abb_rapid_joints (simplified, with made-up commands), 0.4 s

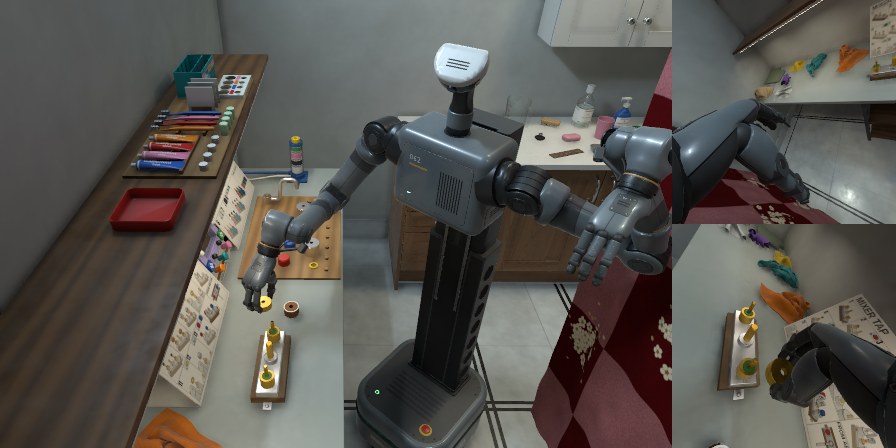R joints 6 31 -16 116 23 -74 18, 552 -235 158, 0 1 -100, 98 19 0, 37, tips 16 21 123, 26 75 125, 6 75 124, -14 43 56. L joints -24 67 89 135 107 -114 23, 266 441 545, 0 0 -100, -100 0 0, 96, tips 17 13 122, 29 -106 123, 6 -107 125, -18 -107 121. Torso joints 776. Base. Camera 1124 594 1158, -58 -56 -60, -69 72 0
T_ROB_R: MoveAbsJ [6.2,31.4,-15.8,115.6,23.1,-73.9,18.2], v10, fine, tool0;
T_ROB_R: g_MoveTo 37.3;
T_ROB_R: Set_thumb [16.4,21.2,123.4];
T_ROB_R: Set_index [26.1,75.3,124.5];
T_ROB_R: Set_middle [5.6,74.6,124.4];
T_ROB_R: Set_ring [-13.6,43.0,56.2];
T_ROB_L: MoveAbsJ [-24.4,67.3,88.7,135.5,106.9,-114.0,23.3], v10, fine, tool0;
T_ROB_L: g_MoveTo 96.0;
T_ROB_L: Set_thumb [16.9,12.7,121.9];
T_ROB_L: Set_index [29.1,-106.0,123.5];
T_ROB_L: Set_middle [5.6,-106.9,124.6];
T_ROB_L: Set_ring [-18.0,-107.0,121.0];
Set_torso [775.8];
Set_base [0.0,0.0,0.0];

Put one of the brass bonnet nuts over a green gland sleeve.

T_ROB_R: MoveAbsJ [20.4,23.9,-24.4,101.8,17.7,-73.2,22.7], v300, fine, tool0;
T_ROB_R: g_MoveTo 22.9;
T_ROB_R: Set_thumb [19.5,45.9,117.0];
T_ROB_R: Set_index [25.2,61.6,121.6];
T_ROB_R: Set_middle [5.6,63.0,121.2];
T_ROB_R: Set_ring [-13.4,43.1,56.2];
